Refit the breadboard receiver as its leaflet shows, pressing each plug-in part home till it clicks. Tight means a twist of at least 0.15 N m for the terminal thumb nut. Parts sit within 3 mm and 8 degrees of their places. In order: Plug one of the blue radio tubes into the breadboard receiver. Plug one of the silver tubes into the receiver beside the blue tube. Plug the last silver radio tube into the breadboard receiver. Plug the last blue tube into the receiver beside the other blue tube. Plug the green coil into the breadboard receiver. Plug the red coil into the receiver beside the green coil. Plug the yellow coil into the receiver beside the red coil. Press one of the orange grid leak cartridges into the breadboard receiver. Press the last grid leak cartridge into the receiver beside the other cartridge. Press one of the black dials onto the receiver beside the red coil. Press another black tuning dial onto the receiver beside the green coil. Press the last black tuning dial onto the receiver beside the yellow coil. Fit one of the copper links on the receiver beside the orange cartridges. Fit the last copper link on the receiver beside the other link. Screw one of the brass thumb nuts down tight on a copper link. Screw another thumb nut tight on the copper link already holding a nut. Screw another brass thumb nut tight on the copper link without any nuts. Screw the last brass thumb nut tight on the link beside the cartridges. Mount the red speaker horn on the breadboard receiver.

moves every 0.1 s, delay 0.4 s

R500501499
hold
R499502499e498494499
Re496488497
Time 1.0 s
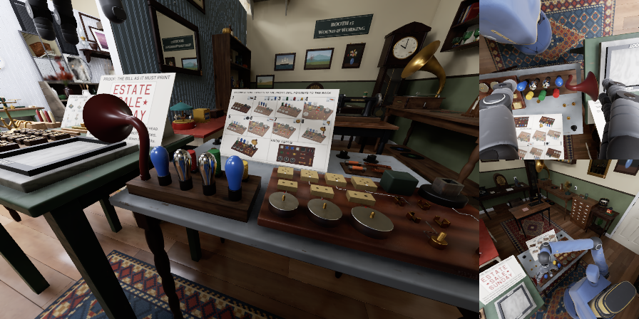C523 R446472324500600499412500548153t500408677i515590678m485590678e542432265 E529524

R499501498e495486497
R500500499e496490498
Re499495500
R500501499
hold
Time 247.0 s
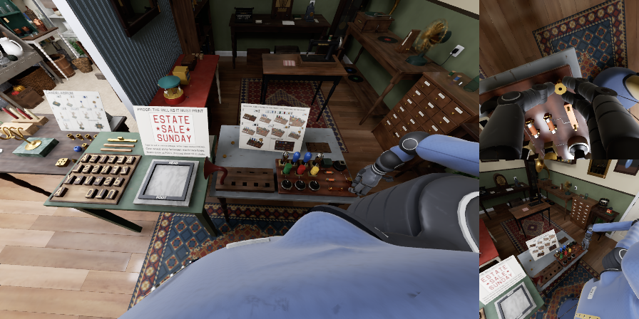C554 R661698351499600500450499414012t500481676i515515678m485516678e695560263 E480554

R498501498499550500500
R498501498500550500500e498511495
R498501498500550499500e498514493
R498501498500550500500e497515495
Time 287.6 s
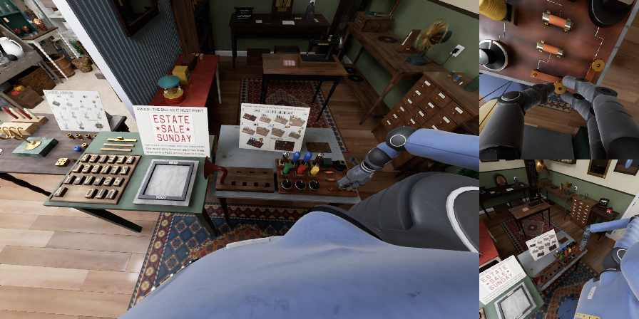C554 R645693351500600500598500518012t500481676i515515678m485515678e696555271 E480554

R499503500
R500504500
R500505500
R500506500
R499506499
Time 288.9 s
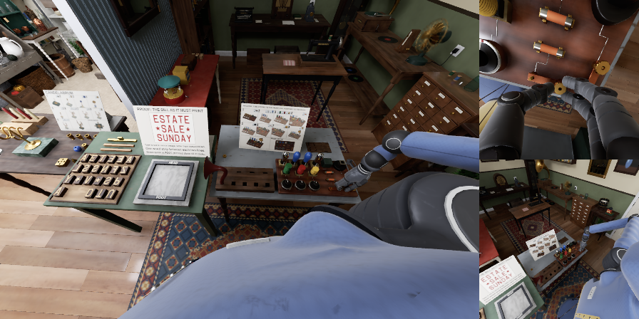C554 R645698351500600499598500518011t500481676i515515677m485514678e695554275 E480554

hold
R499500500500521500500e500503498
R499500500500541500500t500507497i500494498m500493497
R499501500500549500500i500495499m500494498e500506496
R500501500500550500500
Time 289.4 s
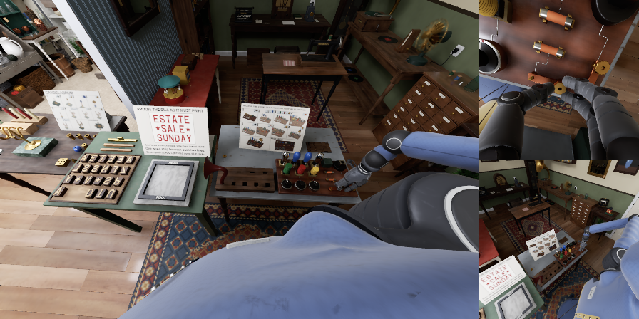C554 R645698351500600499598500518012t500481676i515515677m485514678e695554275 E480554

R500500500500550499500t500506498e500508495
R500500500500550499500
R500501500500550500500i500496499e500507494
R500501500500551500500
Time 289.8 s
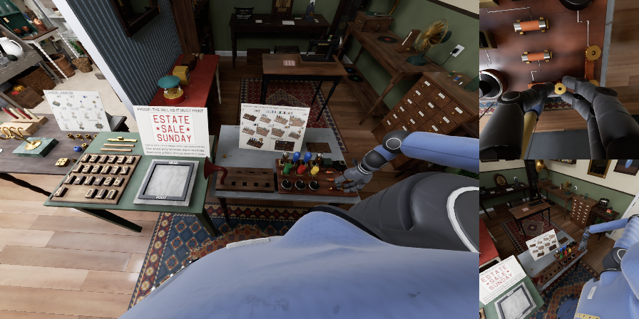C554 R645698351500600499596500471012t500481676i515515677m485515678e695555274 E480554

R500500500500550500500e500508493
R500501499500550500500
R500501499500550500500e500509492
R500500499500550499500e500508493
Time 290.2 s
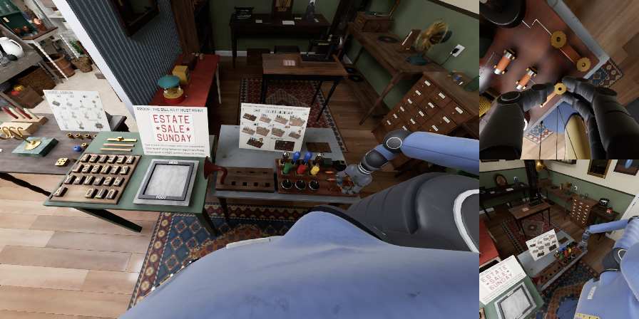C554 R645698352500600500552500414012t500480676i515515678m485515678e695558272 E480554

R500501499500550499500m500494498e499510495
R500501499500550500500
R500500498500550500500e499508494
R499501498500550500500t500506498i500495498e499509493
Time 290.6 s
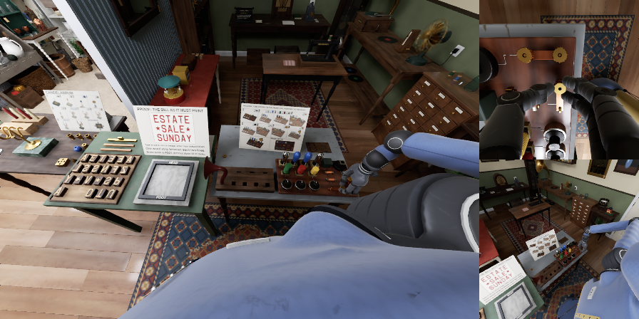C554 R646697352499600500480500402012t500480676i515515678m485515678e695561270 E480554

R499501498500550500500e499510493
R499500498500550500500e499508494
R499500498500550499500e499509495
R499501498500549500500e498509496
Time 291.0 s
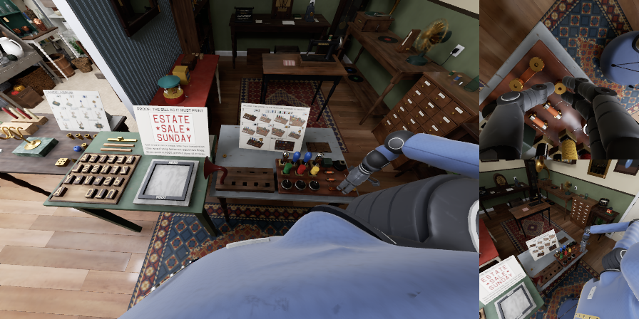C554 R646697351500600500419500441012t500480676i515515678m485515678e695564267 E480554

R499501498500548500500e499509494
R499500498499548500500e499510495
R499500498499548500500e498511497
R498501498500548500500e498510496
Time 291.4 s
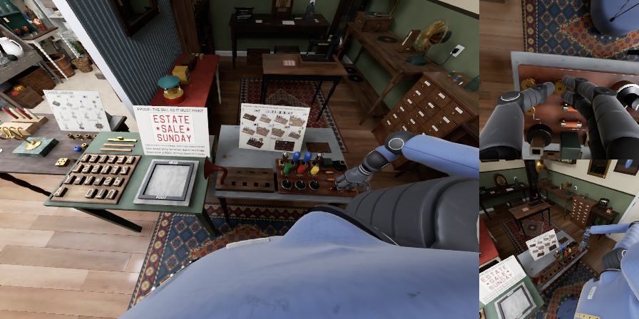C554 R646698351500600501401500511012t500480676i515514678m485515678e695568265 E480554

R498501498500548500500e498509496
R498500498500547500500e498509496
R498500499500547500500e498509497
R498501499500548500500e498510496
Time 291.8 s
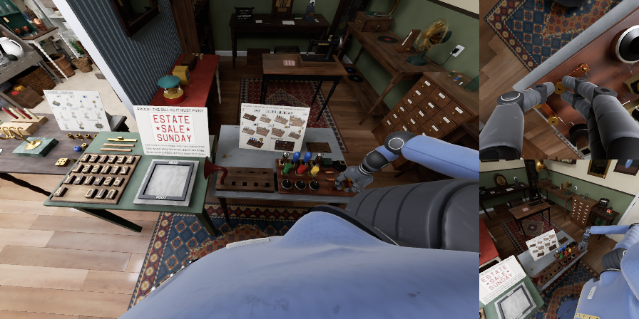C554 R646698351500600500432500573012t500480676i515514678m485515678e694572263 E480554

R499501499499549500500e498511497
R499500499499548500500e498511496
R499501499500549500500e497511496
R499501499500546499500e498509496
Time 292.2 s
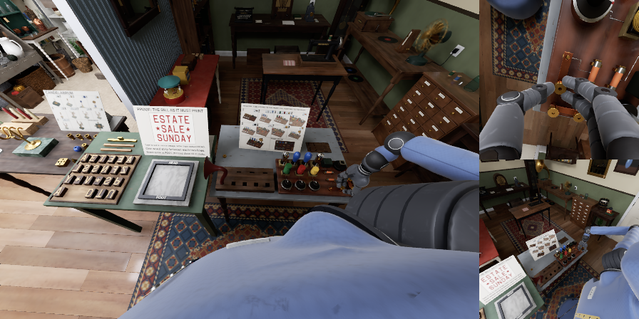C554 R646698351500600500495500600012t500480676i515515678m485515678e693576261 E480554

R499500499500529499500
R499500499500511500500
hold
hold
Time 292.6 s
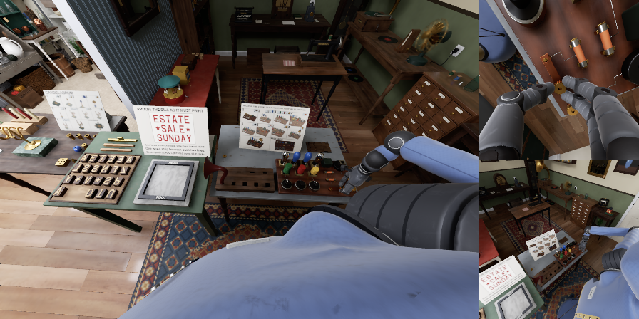C554 R645698351500600500562500578012t500480676i515515678m485515678e692580259 E480554

Rt500504499i500496499m500496499e501496502
R499499499500498500500t500501500i500499500m500499500e503488505
R500499499500488500500t500499500i500501500m500501500e504481508
R500500499500478500500t500498500i500502500m500502500
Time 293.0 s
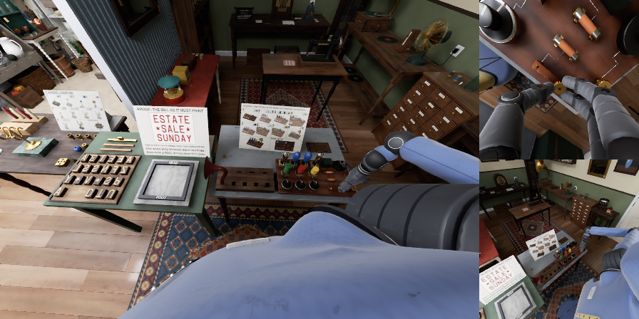C554 R645698351500600500581500559012t500480676i515515678m485515678e692582259 E480554

R500500499500474500500t500497500i500503500m500504500
R500500499500471500500t500497500i500503500m500504500e501495502
R500500499500463500500
R500500499500455500500t500500499i500501499e502493500
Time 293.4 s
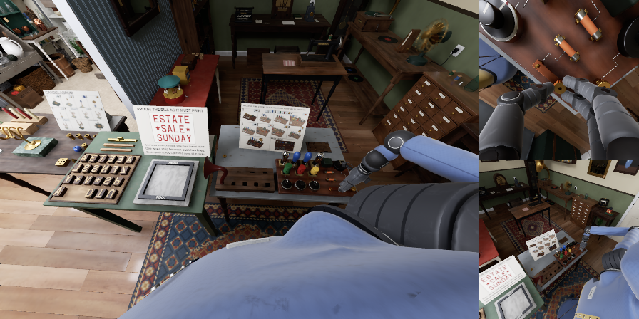C554 R645697351500600500577500564014t500479677i515516678m485515679e693577261 E480554

R500499499500452500500
R500500499500452500500t500501500e502493499
R500500499500452500500i500501500m500502500
R500500500500452501500i500502500e501493502
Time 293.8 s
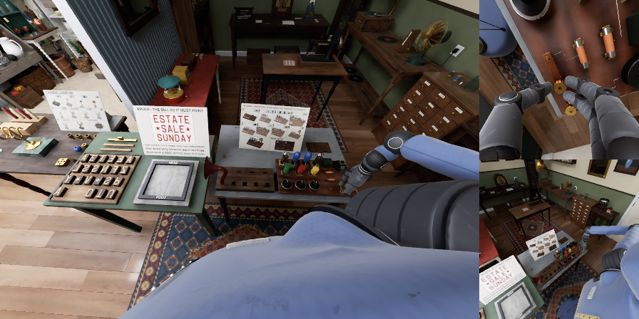C554 R646697351500600500541500591021t500476677i515520678m485519678e694573263 E480554

R500500500500452500500m500502500e501494502
R500500500501453500500
R499500500500452500500e501493504
R499500500500452500500
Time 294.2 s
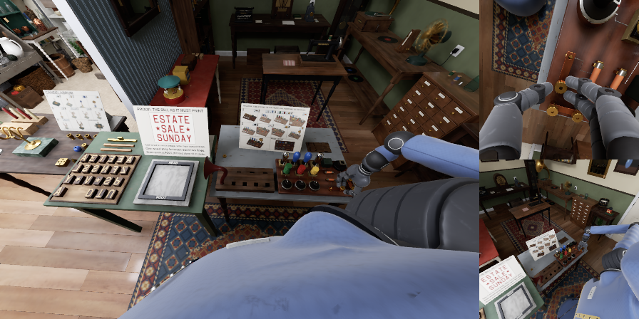C554 R646697351501600500472500596021t500477676i515520678m485520678e694569264 E480554

R499500501500452500500t500499500e501494503
R500500500500452500500
R500500500500452500500e501493503
R499500500500451500500
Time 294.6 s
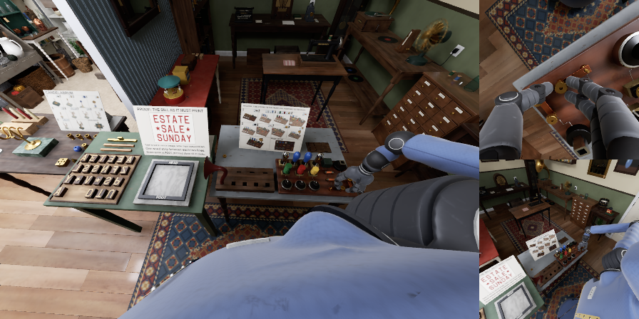C554 R646697351500600500416500554022t500477677i515522678m485522678e695566266 E480554

R498500501500451500500e501494504
R498500500500450500500
R499500500500449500500e501493503
R499500500500450500500e500495504
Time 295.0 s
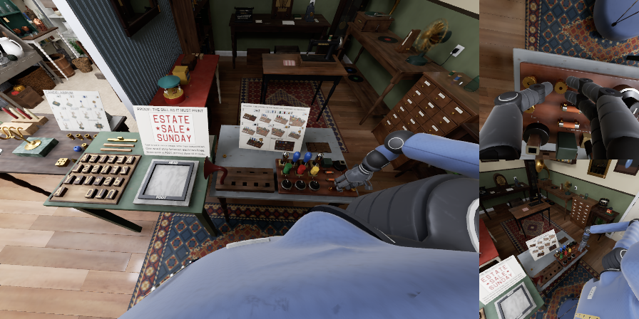C554 R646697351500600500401500487023t500476677i515522678m485522678e695562268 E480554

R498500500500450501500
R498500499500450501500e500494504
R498500499501450500500
R498500499501450500500e500495502
